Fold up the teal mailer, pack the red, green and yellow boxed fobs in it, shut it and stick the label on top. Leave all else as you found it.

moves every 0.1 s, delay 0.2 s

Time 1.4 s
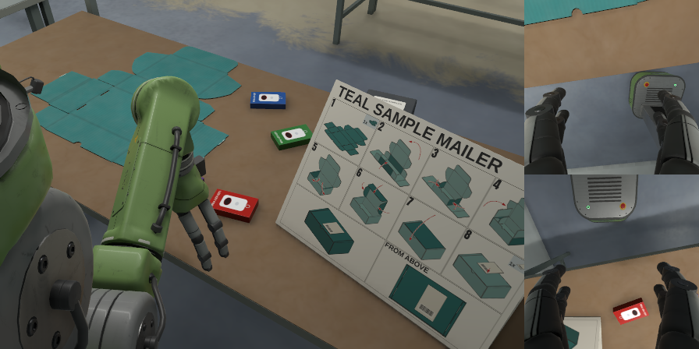C542 R467654385500600500427500569126t518426647i518574647m482574647r482426647e459608310 L379654438500600500572500431126t518574647i518426647m482426647r482574647e385613364

R500499499 L500499499
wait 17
R501500498 L503499499500503500500t500499500i500501500m500501500r500499500
R508499494501500501500t500506500i500494500m500494500r500506500e500499499 L520498499500517500500t500494500i500506500m500506500r500494500e502505501
R517498489502500502500t500512500i500489500m500489500r500511500 L539498499500533500500t500488500i500512500m500512500r500488500e503503501
R521498487502500502500t500511500i500489500m500489500r500511500 L547497499500541500500t500489500i500512500m500511500r500489500e504498502
R522497487502500501500t500509499i500490499m500490499r500510499e502500494 L547497499500543499500t500491500i500511500m500511500r500489500e504492502
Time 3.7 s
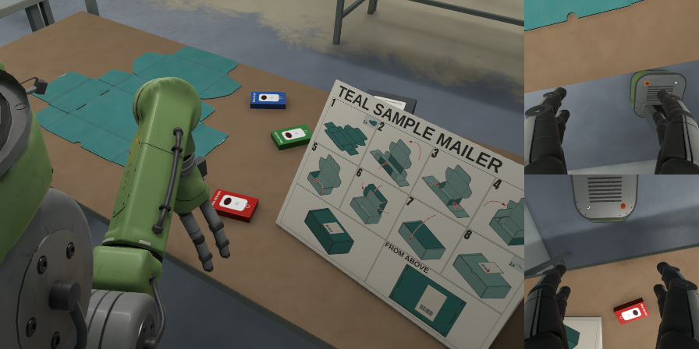C542 R469654384499600500427499569123t518430647i518570647m482570647r482430647e460608308 L384654438500600500560500420123t518570647i518430647m482430647r482570647e386614364

R521498487502500501500t500506500i500489500m500489500r500511500 L544497499500543499500t500494500i500511500m500511500r500489500
R520498488502500502500t500505500i500489500m500489500r500511500 L541498498500542499500t500495500i500511500m500511500r500489500
R520498488502500502500t500505500i500488500m500488500r500512500e503506493 L539497497500542499500t500495500i500511500m500511500r500489500e506499506
R521497488t500507499i500489497m500489497r500511497 L537497495500542499500t500493500i500511497m500511497r500489497e506498505
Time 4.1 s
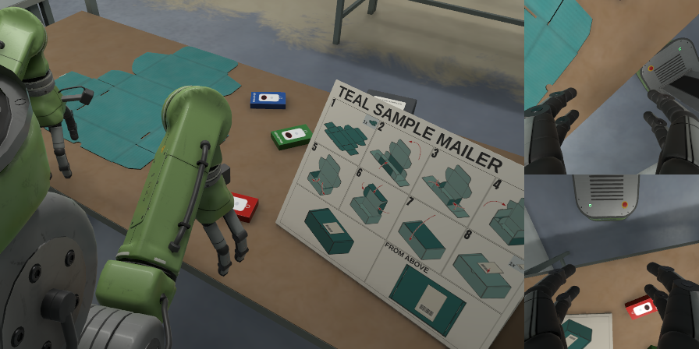C542 R478653379496600504428495569097t518442647i518555647m482555647r482445647e461608304 L404653437499600500500500400096t518557647i518446647m482445647r482555647e388612366

R521497487501500501500t500508500i500489493m500489493r500511493 L533497494500542499500t500492500i500511492m500511493r500489493e506498504
R520497488502500502500t500508500i500487486m500487486r500513486 L530497493500542498500t500492500i500512487m500512487r500488487e505499503
R520498488502500502500t500509497i500488487m500488487r500512487e501501497 L527498491500542496500t500491496i500512487m500512487r500488487e503498500
R521498488502500502500t500509493i500489491m500489491r500511491e503501496 L525498490500542494500t500491493i500511492m500511491r500489491
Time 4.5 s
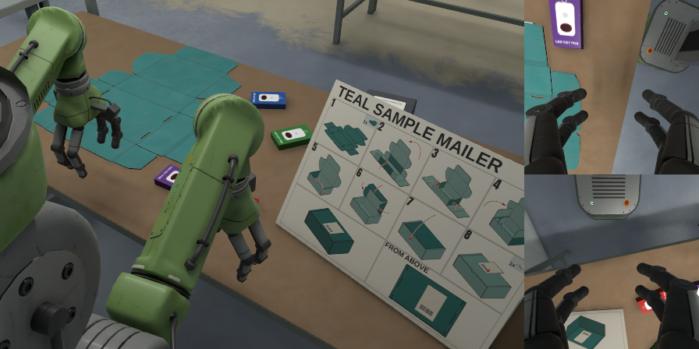C542 R488652374493600507428490568069t518452647i518537639m482537639r482463639e462609301 L421652435500600500435500424069t518548647i518463639m482462640r482537640e390611368

R521498488503500503500t500509490i500490497m500490497r500510497e503499496 L523497491500542493500t500491490i500510496m500510496r500490496
R520498488503500503500t500511487i500490499m500490499r500510499e504501497 L522497492500541492500t500489488i500509499m500509499r500491499e502501502
R520497488502500502500t500511491i500495500m500495500r500505500e505503499 L522497491500541492500t500490491m500505500r500495500e502497502
R521498488502500502500t500508495i500495500m500495500r500505500 L521498491500542492500t500492495i500505500m500505500r500495500e503497503
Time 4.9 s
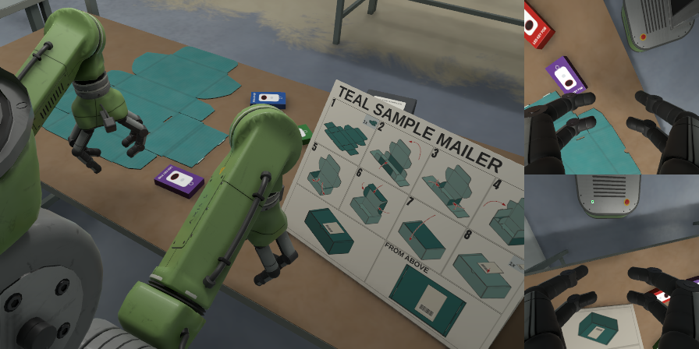C542 R496652369489599510428485568046t518464638i518525631m482525631r482475631e464609299 L430652432507600498405506469046t518536638i518474631m482474631r482526631e392612368

R521498488503501503500t500506499i500496500m500496500r500504500 L519498491500542492500t500494498i500504500m500505500r500495500e504499505
R520498488503501503500t500505500e503500499 L517497491500542492500t500495500e504495506
R520497488502500502500t500507500e507499500 L515497490500541492500t500494500
R519497488502500502500t500503499i500498499m500498499r500502499e507497501 L513498490500538493500t500497499i500502499m500502499r500498499
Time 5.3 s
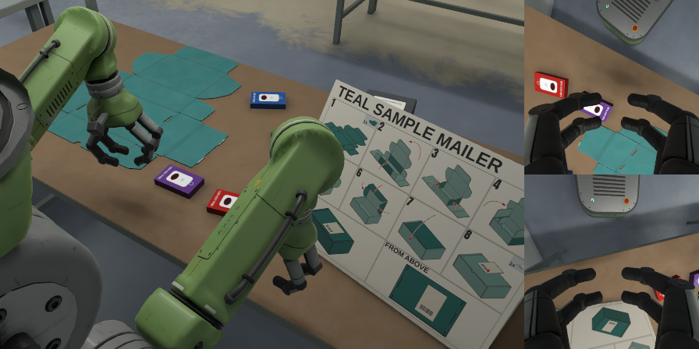C542 R505651364485598515429479568029t518474631i518519631m482519631r482481631e466610299 L439651428515598490406518529029t518526631i518481631m482481631r482519631e393610370

R512499492t500505498i500493497m500493497r500507497e505498500 L507499494501524496500t500495498i500507497m500506497r500494497
Rt500503500i500501500m500501500r500499500 L502499497500509498500t500496500i500501500m500499500r500501500
Rt500502500i500498499m500498499r500502499 Lt500497499i500503499m500503499r500497499
Rt500501501i500503501m500503501r500497501 L499499500500500500500t500499501i500497502m500497502r500503502
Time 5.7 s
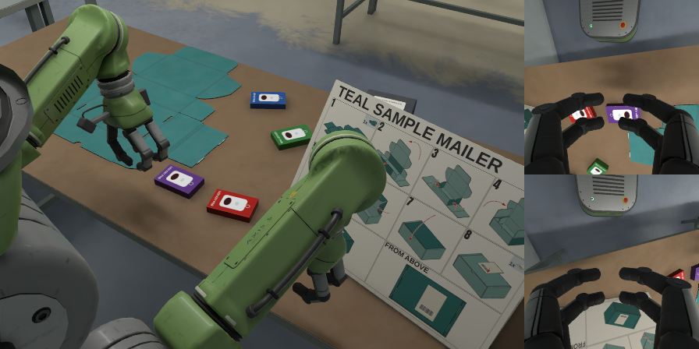C542 R511650361482597517430476567018t518481629i518515629m482515629r482485629e468609299 L444650425517597483430524567019t518520630i518485629m482485629r482515629e395610372

Ri500502501m500502501r500498501 Li500497501m500498501r500502501e499497499
hold
hold
hold
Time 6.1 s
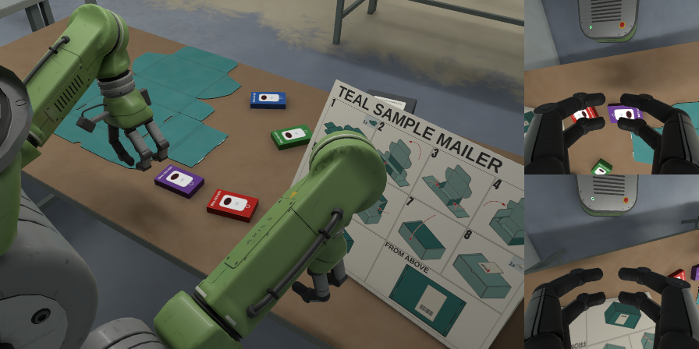C542 R511650361483597517430476567019t518482630i518517630m482517630r482483630e468609299 L444650425517597483430524567019t518518631i518483630m482483631r482517631e395609372

hold
R499499499 L499499499
L499498498
R499499499
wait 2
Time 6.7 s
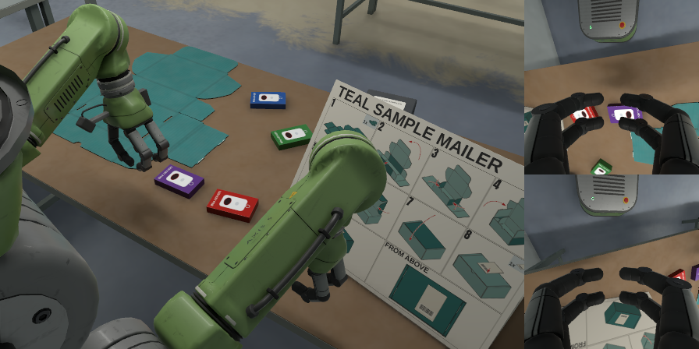C542 R511650361483597517430476567019t518482631i518518630m482518630r482482630e468609299 L444650425517597483430524567020t518518631i518482631m482482631r482518631e395609372

hold
B501504501
B503512503
B506521505
L497501503 B508530508
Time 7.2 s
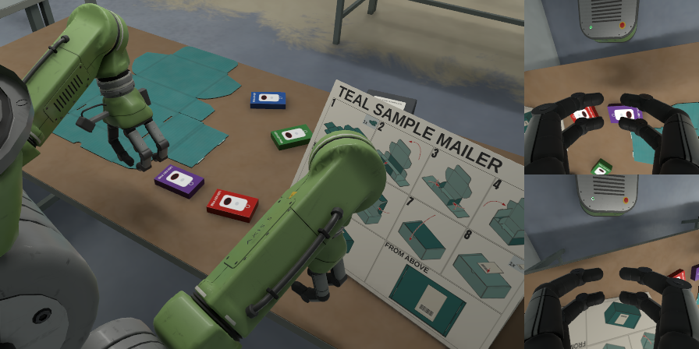C542 R511650361483597517430476567019t518482631i518518630m482518630r482482630e467609301 L444650425517597483430524567020t518518631i518482631m482482631r482518631e393609373

B510538510
B512544512
B514550513
B515555514
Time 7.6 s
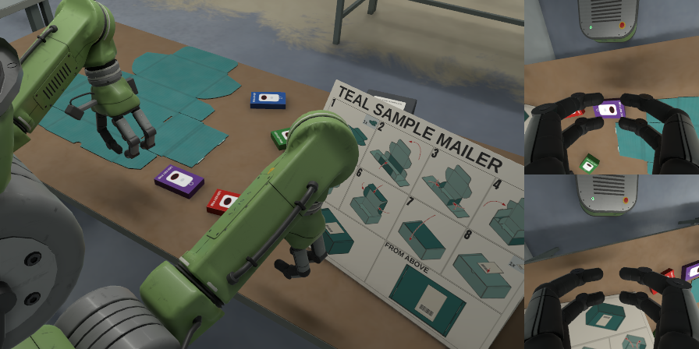C542 R502650376482597516428476565019t518482631i518518630m482518630r482482630e459609316 L433650438518597483428524565020t518518631i518482631m482482631r482518631e383609387

B516559515
B516563517
B517565517
B517566517
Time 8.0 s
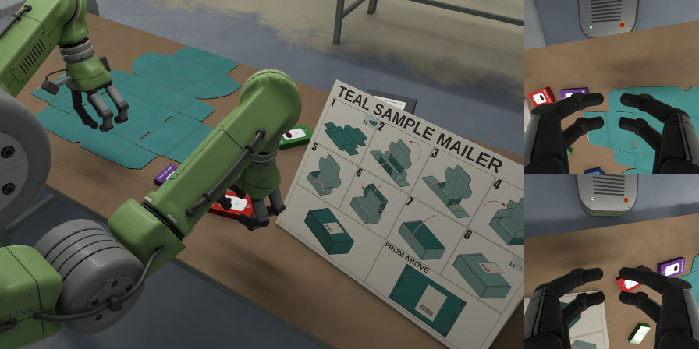C542 R486650402481597516425476562019t518482631i518518630m482518630r482482630e444609340 L414650461518597484425524562020t518518631i518482631m482482631r482518631e366609407

B517566517
B517564517
B516561516
B515557515
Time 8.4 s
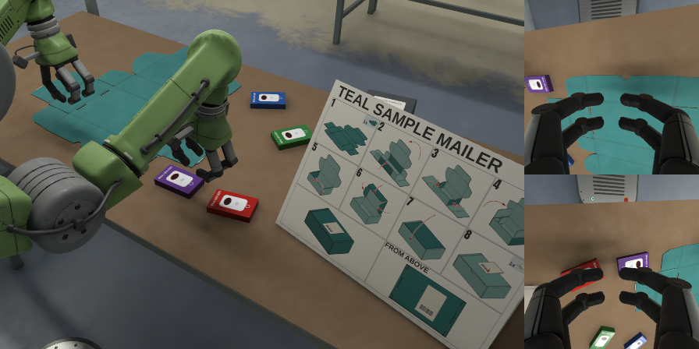C542 R464650431481597514422476558019t518482631i518518630m482518630r482482630e427609367 L390650486519597485422525558020t518518631i518482631m482482631r482518631e345609430

B514553514
B513546512
B511540511
B509532509
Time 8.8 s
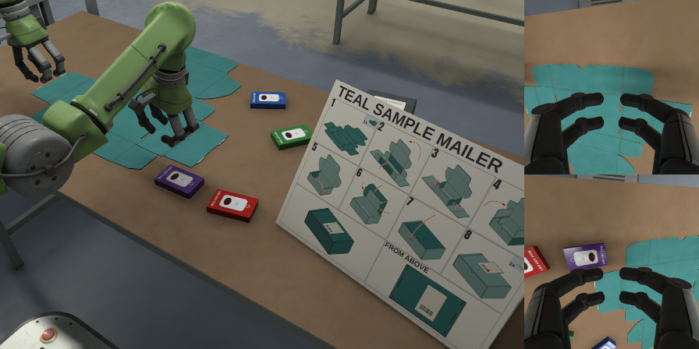C542 R446650454480597513420476555019t518482631i518518630m482518630r482482630e412609387 L369650506520597486420525554020t518518631i518482631m482482631r482518631e327609447

B506524506
B504516504
B502508502
hold
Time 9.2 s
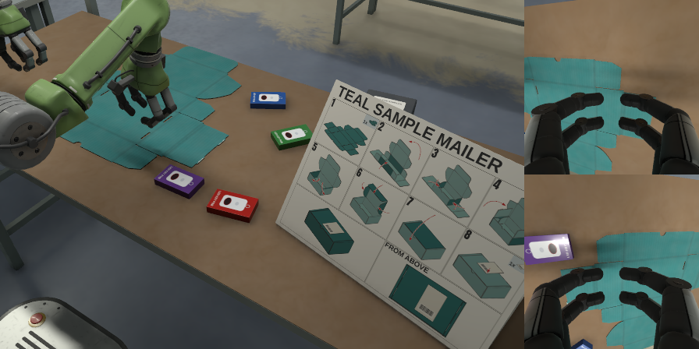C542 R435650466480597513418476553019t518482631i518518630m482518630r482482630e404609397 L357650516521597486419525553020t518518631i518482631m482482631r482518631e319609455

hold
hold
hold
hold
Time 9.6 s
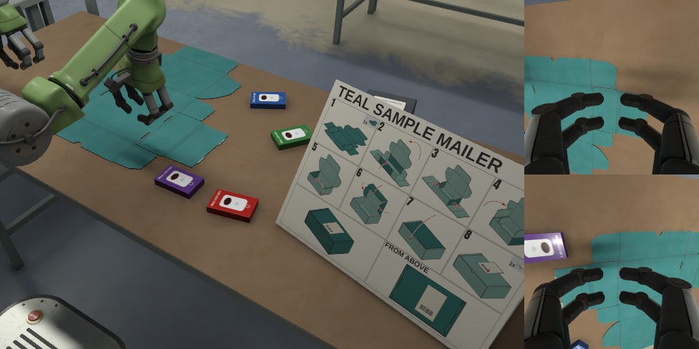C542 R435650467480597513418476553019t518482631i518518630m482518630r482482630e404609398 L357650517520597486418524552020t518518631i518482631m482482631r482518631e318609455

R499517494e500499500 L501518495e499507494
R501536488 L504535489
R502544484500501500500 L506543486500501500500
R502542485 L506541487
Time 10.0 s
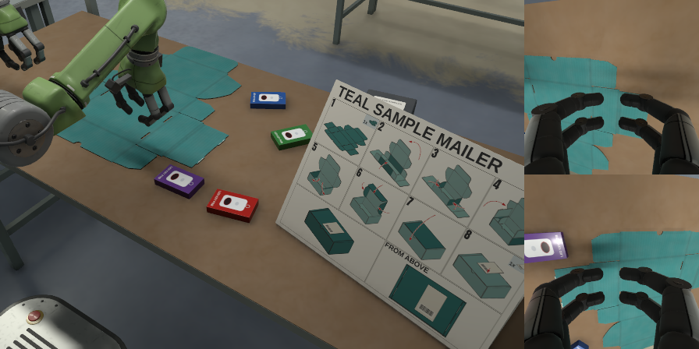C542 R435655465479597512418476553019t518482631i518518630m482518630r482482630e403610396 L357655516520597486418525552020t518518631i518482631m482482631r482518631e318613453

R501537489e494522491 L505537489e498511493
R500531493501501500500 L504531492501501500500
R499521497 L502522494
R499513499 L501513497
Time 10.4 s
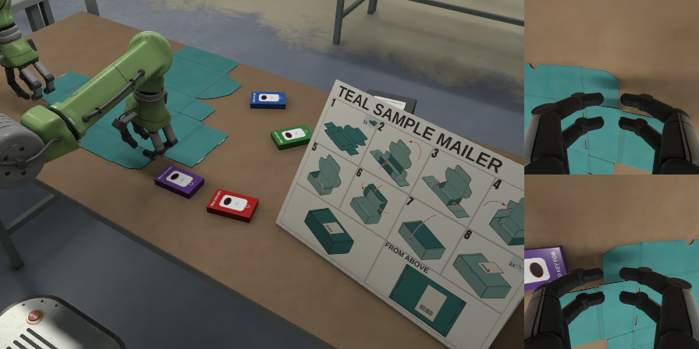C542 R435673460480597513419476553019t518482631i518518630m482518630r482482630e400619392 L360672511520597486419525553020t518518631i518482631m482482631r482518631e317619449

R498510500 L501510498
R497509500 L501509498
L501505499
R498503500500500500500
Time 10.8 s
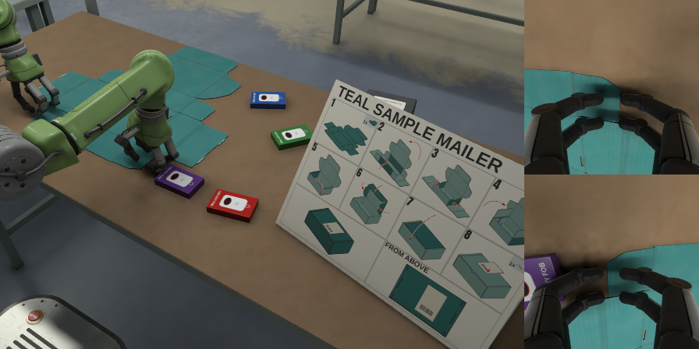C542 R435679460480597513419476554019t518482630i518518630m482518630r482482630e400620391 L361678510520597486419524554020t518518631i518482631m482482631r482518631e316621448

hold
hold
R496502502 L501501498r500501501
R493501504t500499501 L502500497
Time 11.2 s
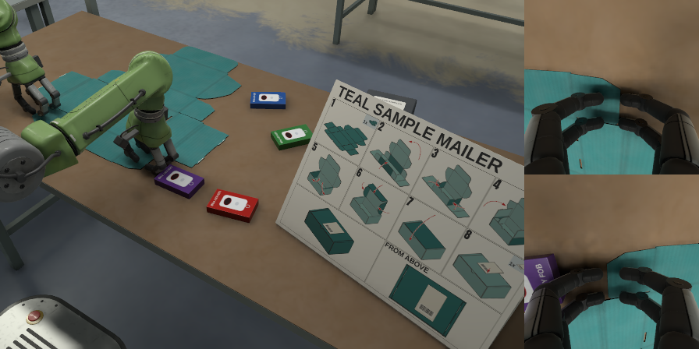C542 R435679460481597513419477554019t518482630i518518630m482518630r482482630e400621391 L361679510519597487419523554020t518518630i518482631m482482631r482517630e316621448

R492501504r500499501 L504500497
R493500503 L505500496
R495498502t500501501 L504498496
R496497501r500502500 L503496497
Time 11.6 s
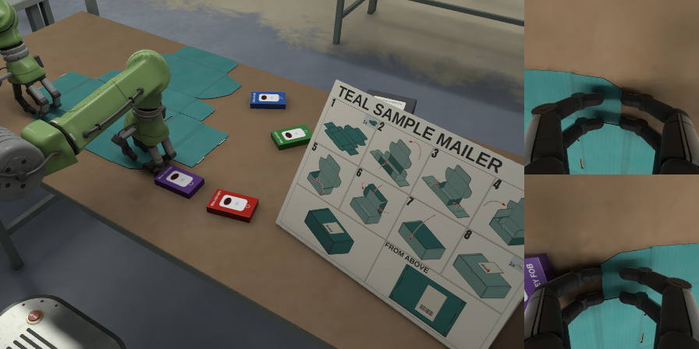C542 R433678462481597513419477554021t518480631i518518630m482518630r482480631e400621392 L361678509519597487419523554021t518519631i518482631m482482631r482519631e316621448

R496494501t500504499r500504499 L503493497r500497499
R495490501t500505498 L503489497t500495498r500495498
R494486502t500507498r500506498 L504486496
R492484503r500507497 L506485495t500493497r500493497
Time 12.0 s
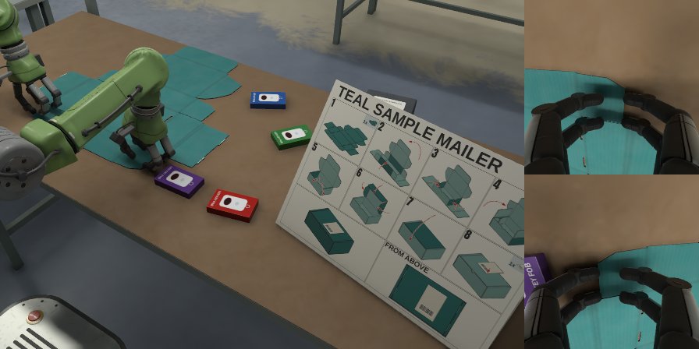C542 R433677462480597513419476554024t518478633i518518630m482518630r482478632e400620391 L362676509519597487419523554024t518522632i518482631m482482631r482522632e316620448

R490484505t500506497i500499500m500499500r500505497 L509485493t500495497i500501499m500501499r500495497
R488484507i500496498m500496498r500508496 L511485492t500494497i500504498m500504498r500493497
R485486508t500507497i500495498m500495498 L513486490i500506498m500506498r500492497
R484489509t500506498 L514489490r500493498
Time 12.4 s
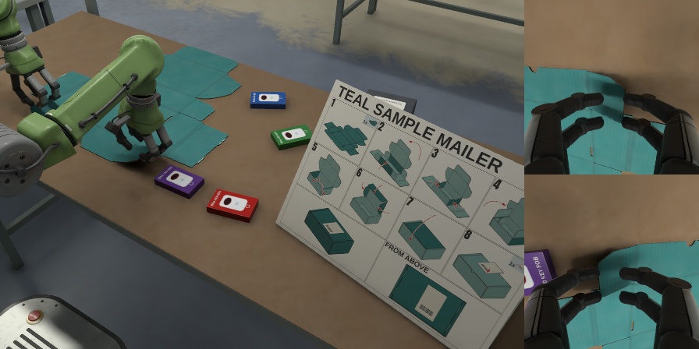C542 R431670463481597513419477554023t518478632i518517630m482517630r482478632e400618392 L364669508519597487419523554023t518522631i518482630m482483630r482522631e317617448

R484492509 L515493489
R484495509r500504500 L514495490t500498501r500496500
R485497508t500501501i500498499m500498499r500503500 L513497490t500499502
R485499508t500499503i500501500m500501500r500501502 L513499490i500499500m500499500r500499502
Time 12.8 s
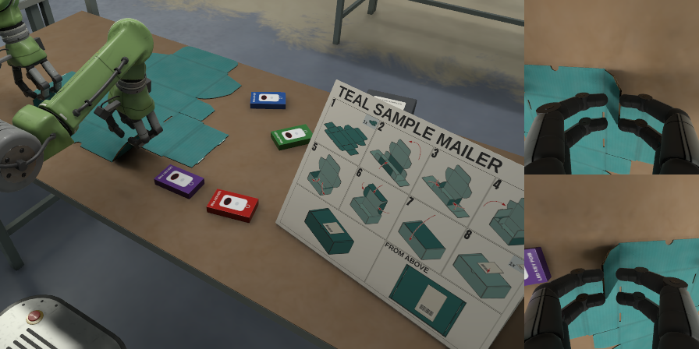C542 R426664466481597514419477554012t518485627i518513629m482513629r482485627e400617393 L369663504520597487419523554012t518515627i518488629m482488629r482515627e317615447

R485501508i500502501m500502501r500499503 L513501490t500502503i500498501m500497501
R485504508i500503501m500503501r500498503 L513504490t500503503i500497501r500502503
R486506508t500496504i500503501m500503501r500497503 L513506490t500504503i500497501m500497501r500503503
R487508507i500502501m500502501r500496504 L512507491t500505504i500497501
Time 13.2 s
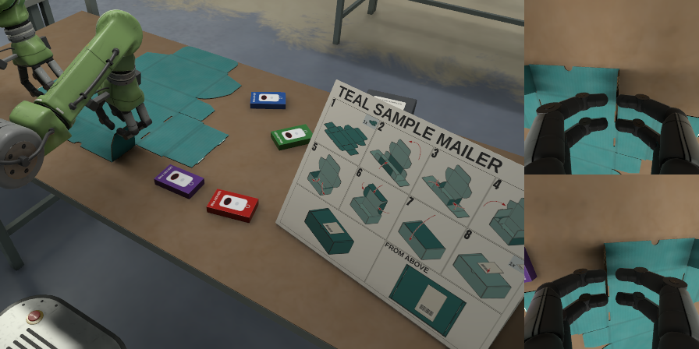C542 R420662470481597514419476554010t518487626i518514629m482514629r482488626e399617394 L374662501520597487419524554010t518512627i518487629m482487629r482513627e318614447

R487510507i500502501m500502501r500495504 L512509491m500498501r500505504
R487511507t500497503i500498501m500498501r500497503 L512511491
R487507508t500498501i500502501m500502501r500496502 L513509492t500502501i500498501m500498501r500504502
R486509507 L512510491r500503502
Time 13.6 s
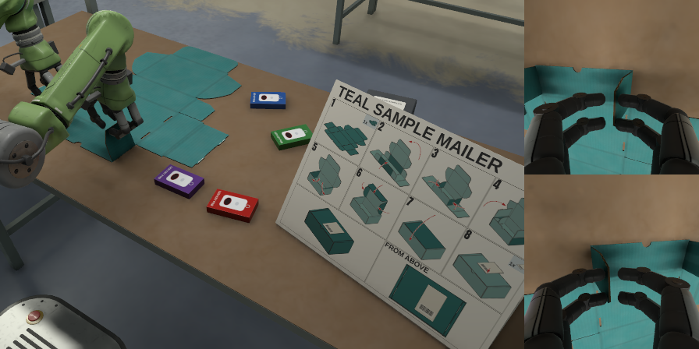C542 R415665474480597513419476554016t518484630i518516630m482516630r482484630e399619395 L380665497519597486419524554017t518517630i518484630m482484630r482516629e319615447

R488511506r500497501 L510511491r500503501
R491514505r500499500 L508513493m500499500r500502501
R494515503t500499500 L506514495
R496514502r500501500 L504514497
